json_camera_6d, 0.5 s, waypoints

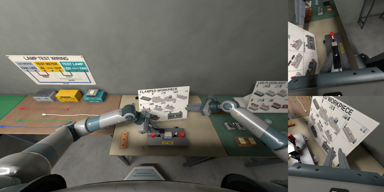R 347 90 761, -55 13 83, 64 -57 51, 20. L 90 231 653, 65 55 53, -8 74 -67, 28. Base. Head 0 48. Camera 793, 0 -67 -75
{"right": {"position": [0.347, 0.090, 0.761], "rotation": [-0.538, -0.811, -0.229, 0.641, -0.570, 0.514], "gripper": 0.020}, "left": {"position": [0.090, 0.231, 0.653], "rotation": [0.753, -0.392, -0.529, -0.083, 0.741, -0.666], "gripper": 0.028}, "base": [0.000, 0.000, 0.000], "head": [-0.003, 0.838]}

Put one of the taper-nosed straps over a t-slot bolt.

{"right": {"position": [0.347, 0.090, 0.760], "rotation": [-0.539, -0.811, -0.229, 0.641, -0.571, 0.513], "gripper": 0.020}, "left": {"position": [0.101, 0.239, 0.662], "rotation": [0.752, -0.433, -0.498, -0.014, 0.744, -0.668], "gripper": 0.001}, "base": [0.000, 0.000, 0.000], "head": [-0.003, 0.838]}
